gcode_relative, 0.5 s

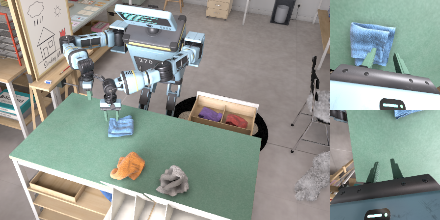R 508 -256 941, -1 0 -100, 94 35 -1, 31. L 592 -85 883, 8 3 -100, 33 -94 0, 49. Base. Camera 1787 541 2019, -75 -20 -63, -29 96 4

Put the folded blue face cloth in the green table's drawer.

T2 G91 G1 X-13.5 Y40.1 Z0.2 A-1.5 B1.3 C-0.9 S49.4
